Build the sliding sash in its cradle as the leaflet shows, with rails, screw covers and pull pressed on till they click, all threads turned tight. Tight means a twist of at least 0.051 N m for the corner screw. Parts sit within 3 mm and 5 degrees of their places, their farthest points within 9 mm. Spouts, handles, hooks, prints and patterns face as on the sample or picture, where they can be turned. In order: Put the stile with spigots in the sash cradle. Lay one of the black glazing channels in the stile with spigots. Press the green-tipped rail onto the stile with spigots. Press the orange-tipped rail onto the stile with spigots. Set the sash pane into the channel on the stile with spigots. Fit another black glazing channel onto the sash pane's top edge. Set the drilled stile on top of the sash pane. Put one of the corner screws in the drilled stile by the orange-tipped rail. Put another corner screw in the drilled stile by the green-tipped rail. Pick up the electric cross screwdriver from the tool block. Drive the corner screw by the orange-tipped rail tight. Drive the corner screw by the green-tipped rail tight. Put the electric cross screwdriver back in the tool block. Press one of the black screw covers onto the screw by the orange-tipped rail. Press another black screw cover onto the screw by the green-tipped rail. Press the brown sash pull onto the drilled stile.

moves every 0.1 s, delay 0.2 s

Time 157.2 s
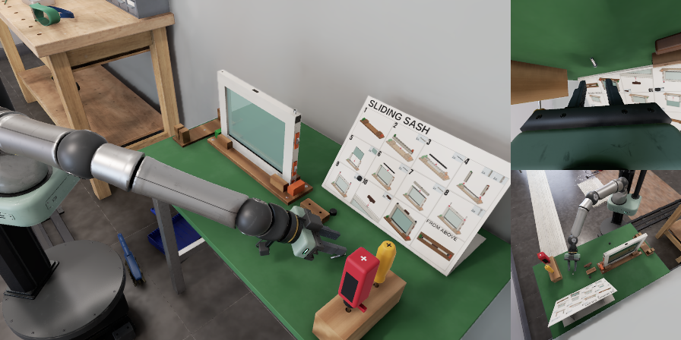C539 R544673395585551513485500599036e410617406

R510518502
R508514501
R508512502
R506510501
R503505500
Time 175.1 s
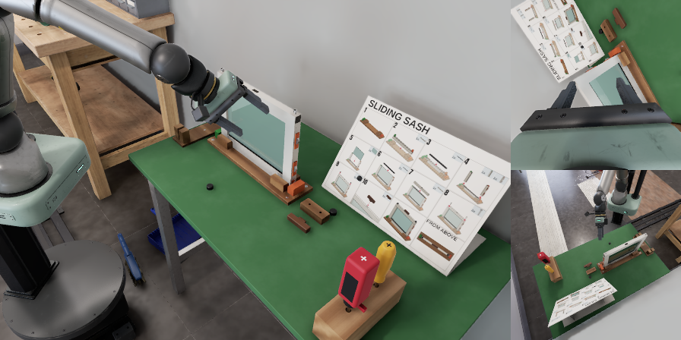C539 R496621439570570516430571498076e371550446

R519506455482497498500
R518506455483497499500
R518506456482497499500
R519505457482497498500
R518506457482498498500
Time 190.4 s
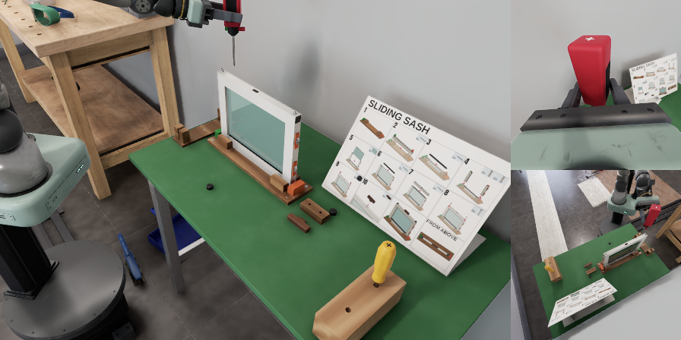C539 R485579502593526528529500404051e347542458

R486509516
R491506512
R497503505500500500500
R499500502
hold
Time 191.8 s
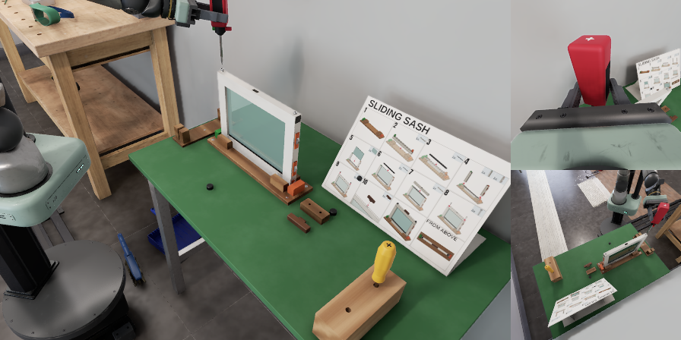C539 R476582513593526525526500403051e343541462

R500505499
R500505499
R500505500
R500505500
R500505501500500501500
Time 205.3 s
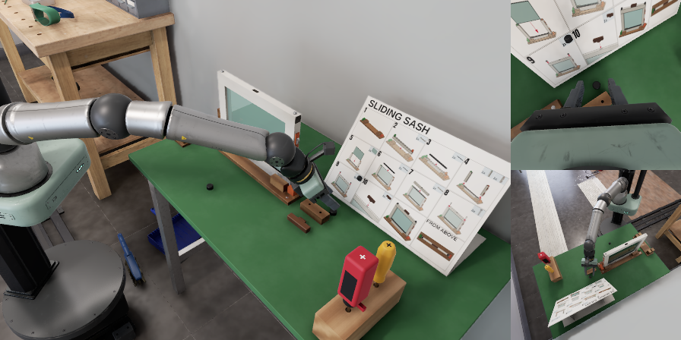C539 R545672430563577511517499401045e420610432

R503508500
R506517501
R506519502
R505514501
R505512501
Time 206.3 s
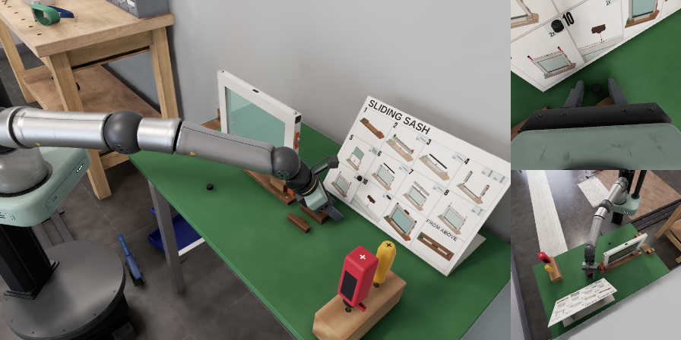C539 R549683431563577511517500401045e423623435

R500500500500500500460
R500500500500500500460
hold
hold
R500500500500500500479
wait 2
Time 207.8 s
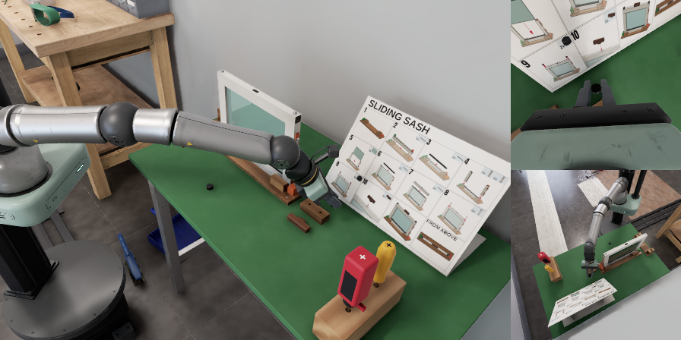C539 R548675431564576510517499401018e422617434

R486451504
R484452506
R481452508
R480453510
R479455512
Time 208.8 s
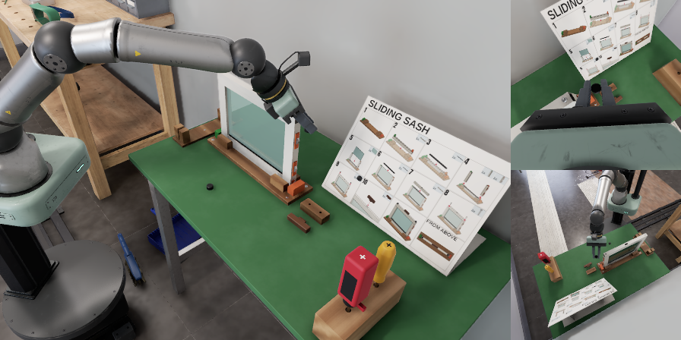C539 R527621442564576510517499401018e401574436

R492493525
R499502517500500500500
R501504508
R500501503
hold
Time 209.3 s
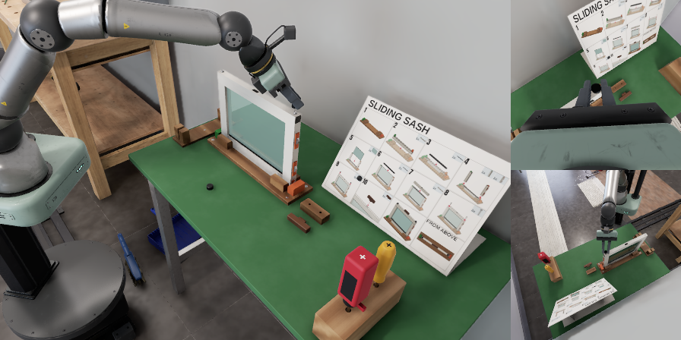C539 R522615453563577510516499401018e394565443

hold
R500503500
R500507500501500499500
R501508500
R501508500
R500508500
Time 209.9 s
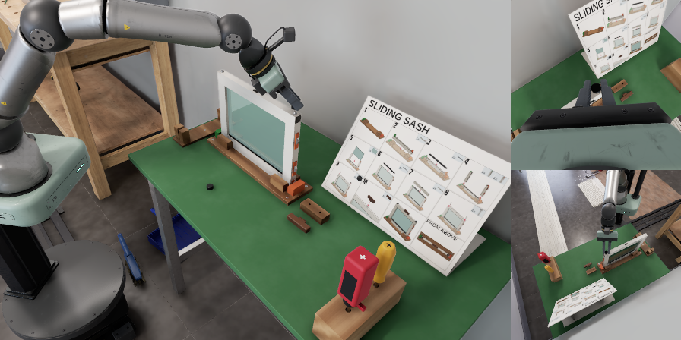C539 R522617454564576510516500401018e394565443

R500506499
hold
hold
R500501499
R499498499
hold
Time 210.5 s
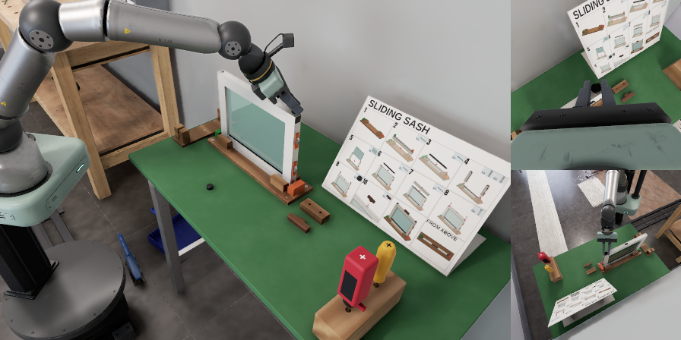C539 R522619454565576511516500401018e394565443

R500499499
R501502499
R500503500
R500503500
R500503500
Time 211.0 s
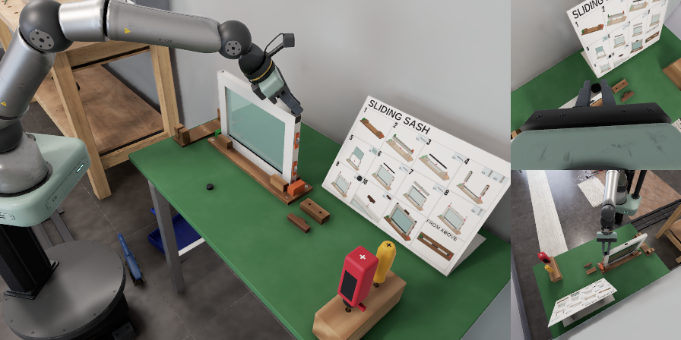C539 R522619454564576511516500401018e394565443

hold
hold
hold
R500505500
R501508500
R501512500
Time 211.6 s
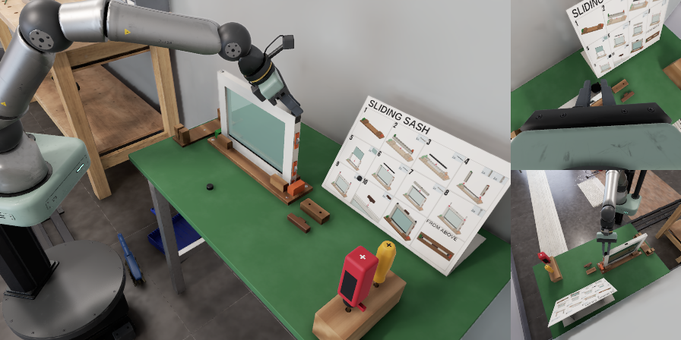C539 R522620454564576511516500401018e394565443

R502515500
R502515500
hold
R500510499
R500505499
R500502500
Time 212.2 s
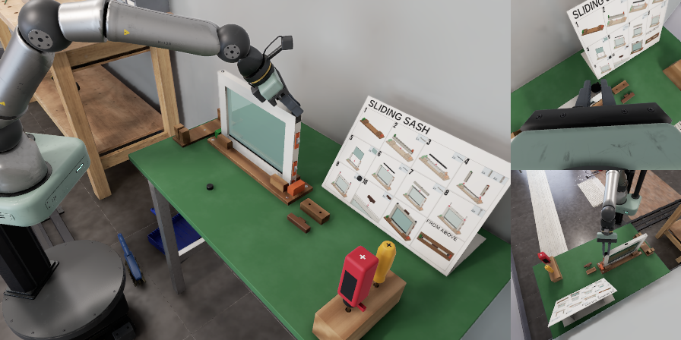C539 R522620454566575511516500401018e394565443

R500500500
hold
hold
R500500500500500501517
hold
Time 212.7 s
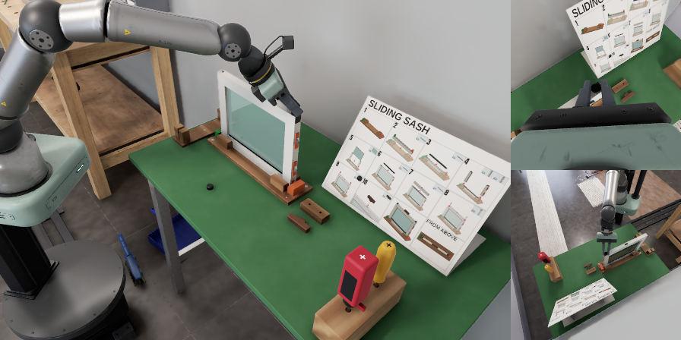C539 R522620454564576511516500401018e394565443

hold
hold
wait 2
R496491499
R490484499
R477487499499500502500e480485497
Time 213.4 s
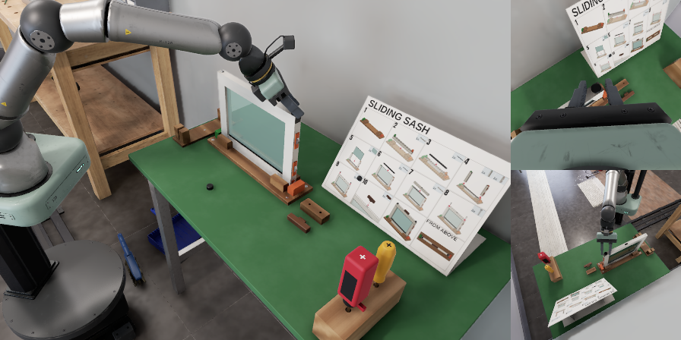C539 R522620454564576511516500401035e394566443

R465498500499500504510
R457508501499500504500
R456518502499499504500
R457525501
R459528501500500503500
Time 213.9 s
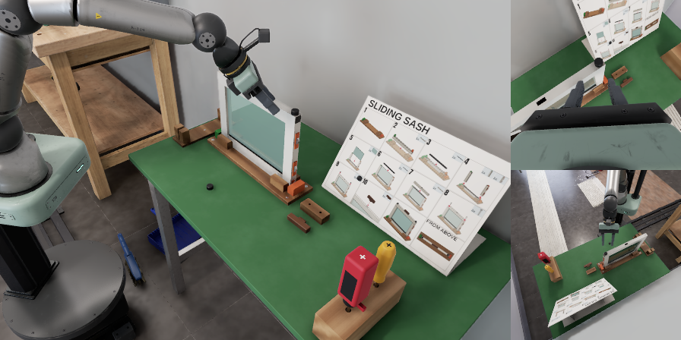C539 R504618454560579510516500401045e382556442

R462530502500500504500
R464533502500500503500
R466535501499500503500
R467536502499500503500
R470539502500500503500
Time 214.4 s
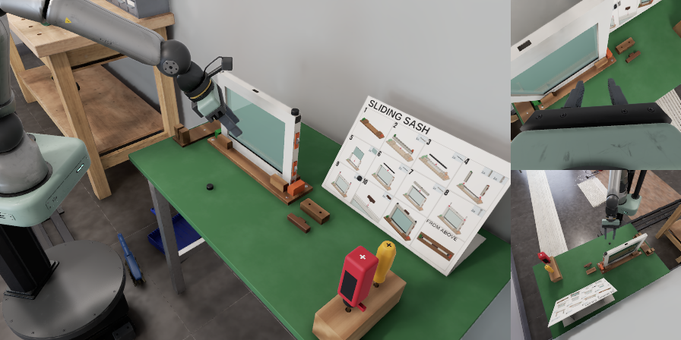C539 R485633454556582509517500401045e369549444

R473540501500500503500
R476542501500500503500
R479543501499500502500
R484541501499500502500
R489535501500499502500
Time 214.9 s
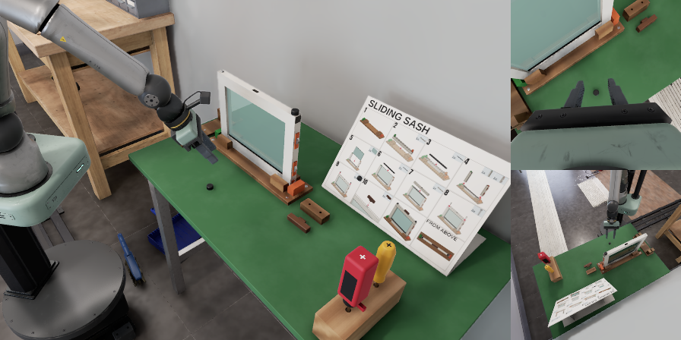C539 R467657455552585509516500401045e368548444

R493526500500500502500
R496518500
R498509501
hold
hold
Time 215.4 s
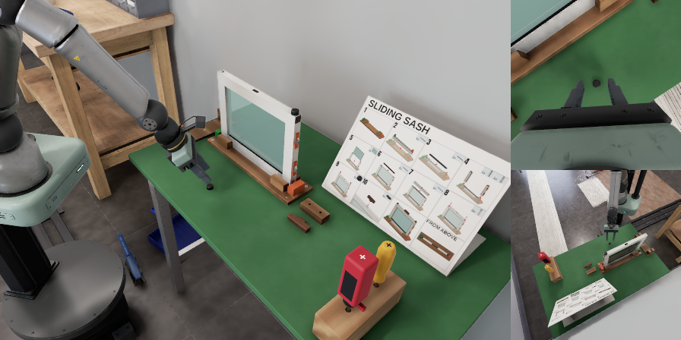C539 R463672456550586508517500401045e376552444

R502509500
R504517501
R505519502
R505515501
R504513501
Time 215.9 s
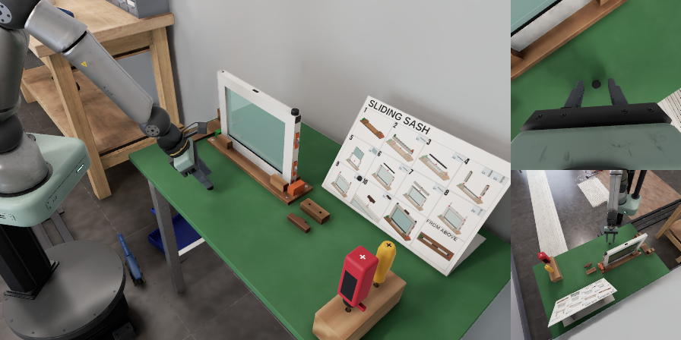C539 R464678456550586508517500401045e379554444

R503511500
hold
R500502500
R499500500500500500460
R500500500500500500460
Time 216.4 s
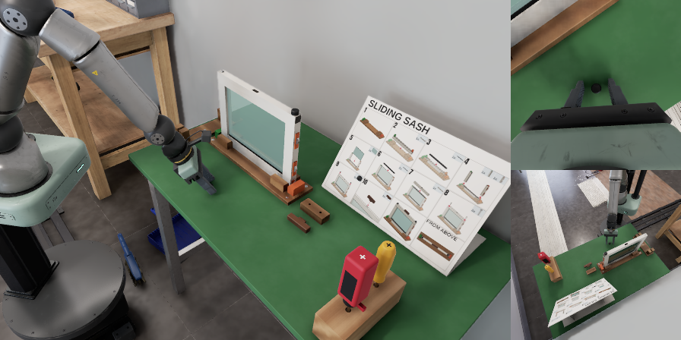C539 R465683456550586508517500401045e385558445

R500500500500500500460
hold
R500500500
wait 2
R500491500
R500480502
R501470505
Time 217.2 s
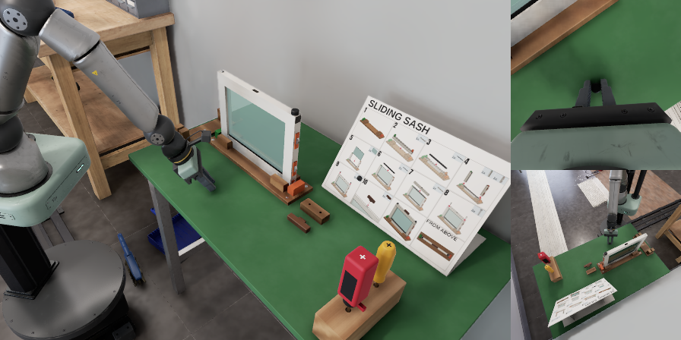C539 R465683456550586508517500401018e385558445

R502464509
R502459514
R503455518
R504454521
R504455524
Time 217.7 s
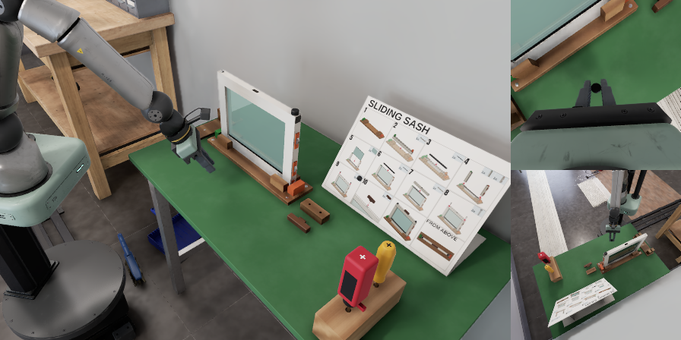C539 R466666460550586508517500401018e374551448

R504458527
R505459529
R505461531
R505462533
R506464536
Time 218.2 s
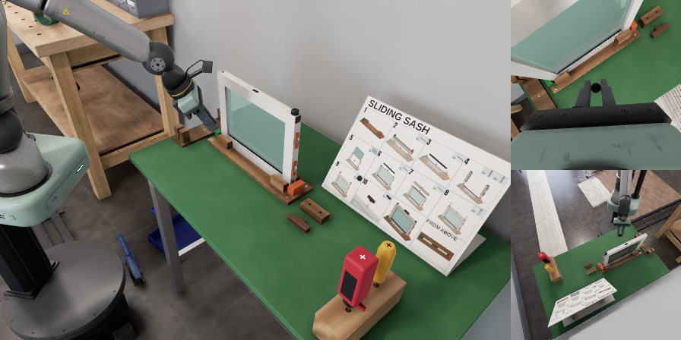C539 R468641474550586508517500401018e362545456

R506466538
R507469539
R507472540
R506479539
R505486536500500500500
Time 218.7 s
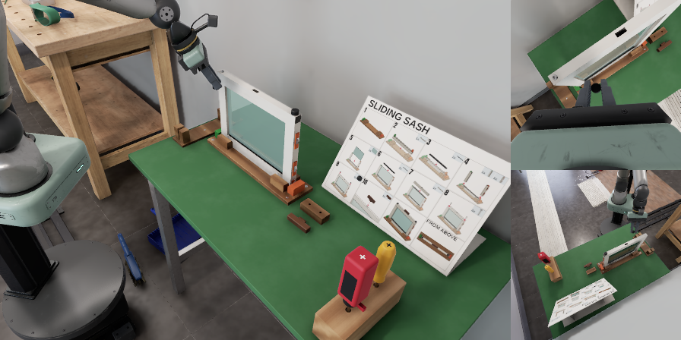C539 R471621494549587508517500401018e360545461

R505495528
R504501519
R502503509
hold
hold
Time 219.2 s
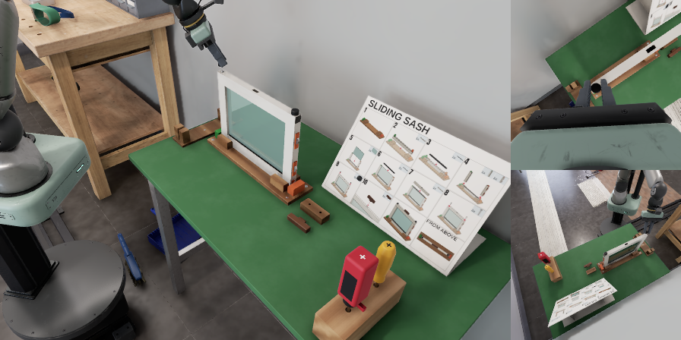C539 R474615511549587508517500401018e366547466

hold
hold
R500503499
R500507499500501500500
R500509499
R500508500
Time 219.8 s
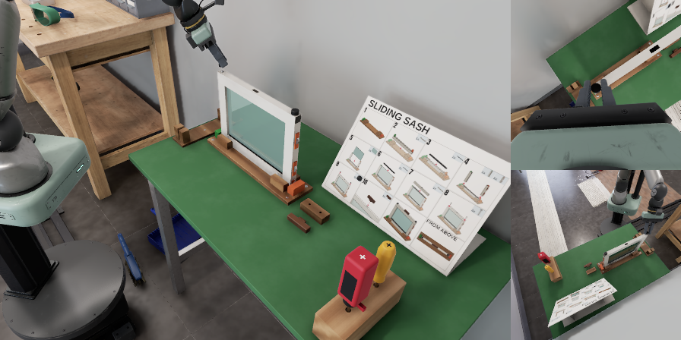C539 R474616512549587508516500401018e366547466

R500507500
R500506500
R500504500
hold
hold
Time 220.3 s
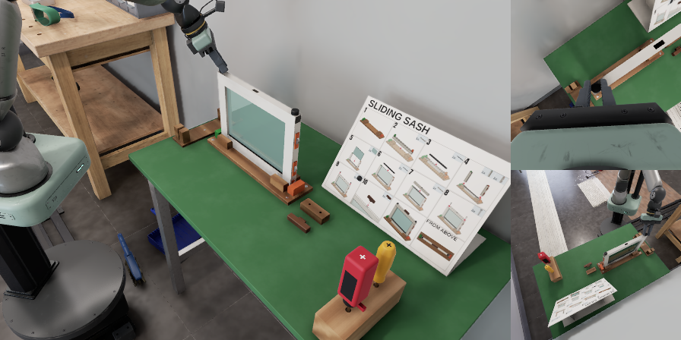C539 R474620512549587508516500401018e367547467

R500505500
R501509500
R501513500
R501516500
R501516499
R501515500
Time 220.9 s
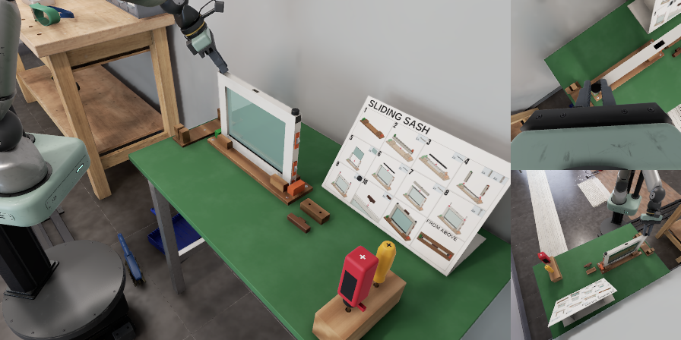C539 R474620512551586508516500401018e367547467

R500511499
R500506499
R500503500
R500500500
hold
hold
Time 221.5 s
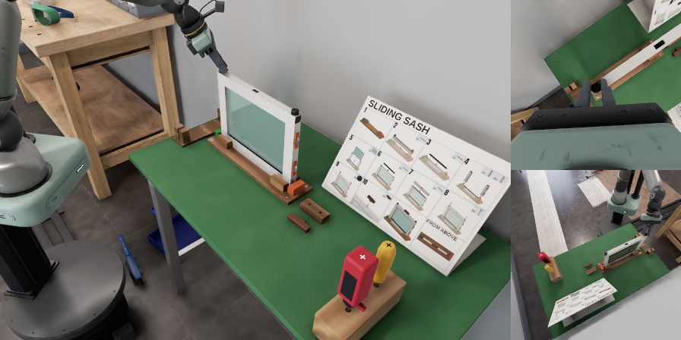C539 R474621512550586508516500401018e367548467

R500500500500500500517
hold
hold
hold
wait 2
R498491499501501501500
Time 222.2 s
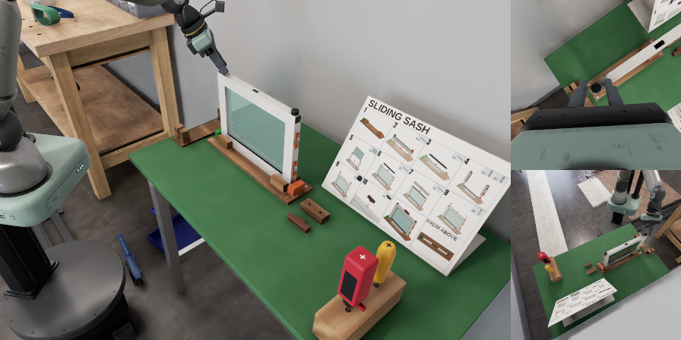C539 R474620512550586508516500401035e367547467

R496482497502502501500
R498484494506505503500
R502491492510509505540
R505495488511511505540
R505496487512512505540
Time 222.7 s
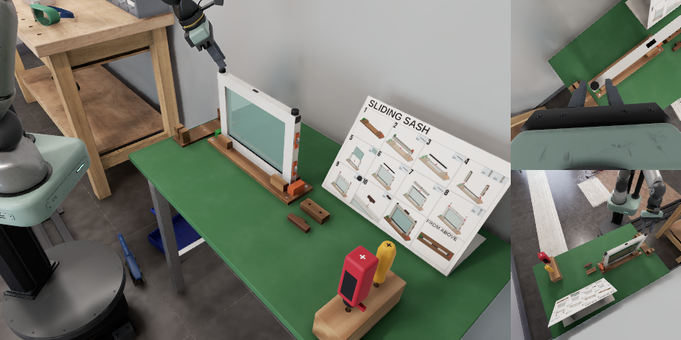C539 R473615510547588511510507401035e365547466

R506498485513513506530
R507499484513512506500
R507500482513512506500
R507501481512512506500
R508503479512512506500
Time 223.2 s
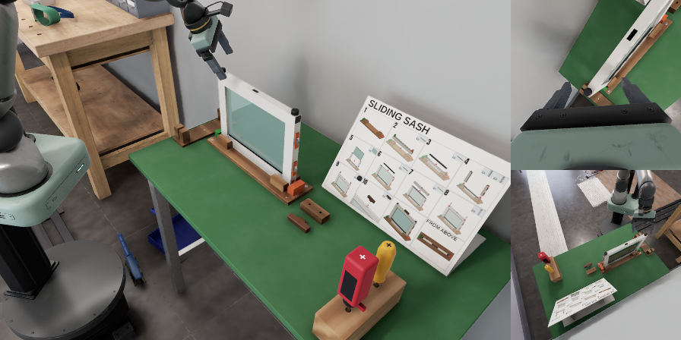C539 R477613502541588522485530406095e367547462

R509504478513512506500
R509505477513512506500
R509506476512512506500
R510507475512512506500
R510508475513512506500
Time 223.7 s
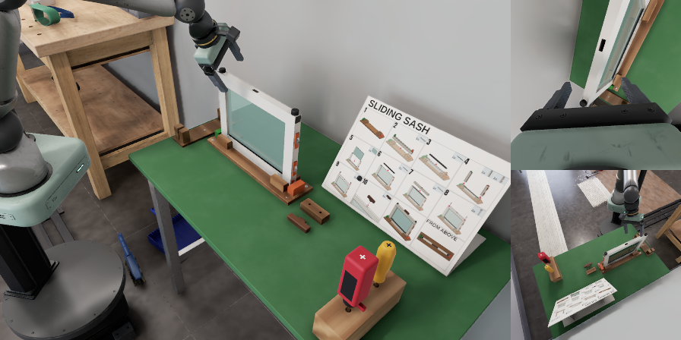C539 R481615490537586534459548422095e371549456

R510510475513512506500
R511511474512513506500e510508482
R511512473512513505500
R511512472513512505500
R512513473513512506500
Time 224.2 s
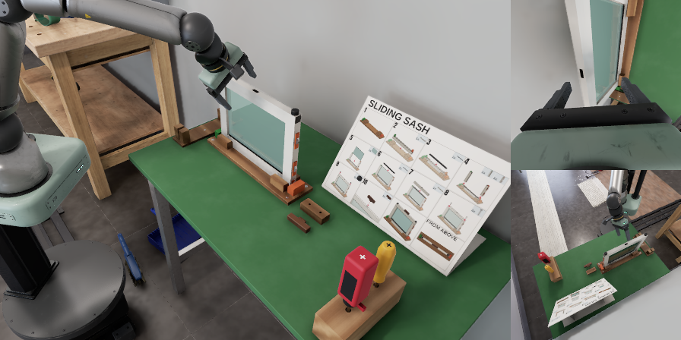C539 R486620477537582544439557445095e377552448

R513514472512512506500
R512516472512512506500
R512517472513512506500
R513518472513512505500
R513518472512512505500
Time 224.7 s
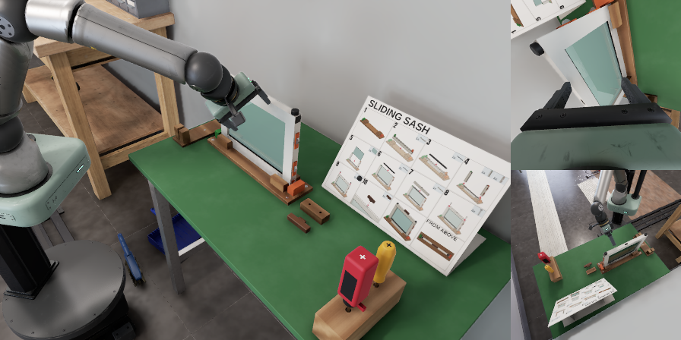C539 R493627461540574554423559476095e383558438

R513519473512512506500
R513520473513513506500
R513521473513513506500
R513521474512512506500
R514522476512512505500
